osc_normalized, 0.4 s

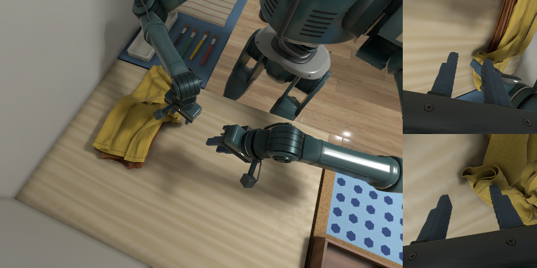R 433 -122 51, 2 -17 -98, 7 -98 17, 50. L 463 55 147, 22 -60 -77, 28 -72 64, 31. Base. Camera 631 146 684, -29 -25 -93, -68 74 1

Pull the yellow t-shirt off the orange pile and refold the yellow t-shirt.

[0.002, 0.002, -0.023, 0.000, 0.000, 0.000, 0.09, 0.000, 0.000, 0.000, 0.000, 0.000, 0.000, 0.44, 0.000, 0.000, 0.000]
